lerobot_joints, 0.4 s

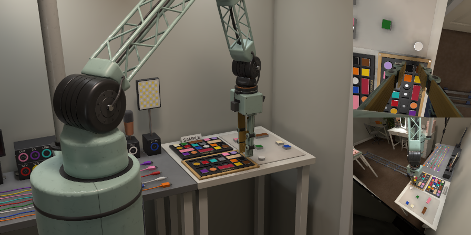R joints -29 52 105 0 23 29, 701 369 61, -1 0 -100, -1 -100 0, 40. Torso joints 226. Base. Camera -183 -1168 795, 34 88 -32, 93 -37 -4
{"j1.pos": -28.8, "j2.pos": 52.5, "j3.pos": 104.5, "j4.pos": 0.3, "j5.pos": 23.4, "j6.pos": 29.1, "grip.pos": 23, "t1.pos": 226.0, "forward.pos": 0.0, "left.pos": 0.0, "turn_left.pos": 0.0}

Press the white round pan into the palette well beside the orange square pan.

{"j1.pos": -26.3, "j2.pos": 54.7, "j3.pos": 98.0, "j4.pos": 0.0, "j5.pos": 27.3, "j6.pos": 26.8, "grip.pos": 23, "t1.pos": 226.0, "forward.pos": 0.0, "left.pos": -0.1, "turn_left.pos": 0.0}
